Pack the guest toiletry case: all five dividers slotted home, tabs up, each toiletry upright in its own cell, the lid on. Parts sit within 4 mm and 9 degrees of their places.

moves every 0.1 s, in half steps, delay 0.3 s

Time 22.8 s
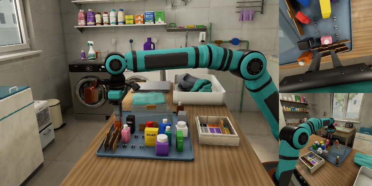C517 R479592460500600500486500401033

R504526501
R504552501
R503570501
R502570499501500502500
R503560501
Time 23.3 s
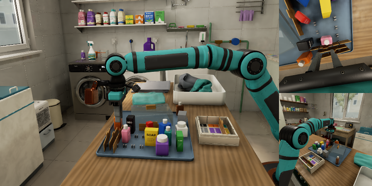C517 R480594460500600500486500401033

R503536501
hold
hold
R503500501500500500483
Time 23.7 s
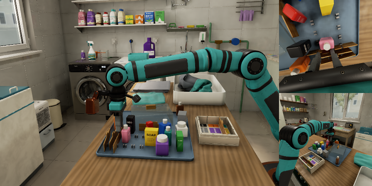C517 R480605460500600500486500401033

hold
hold
hold
hold
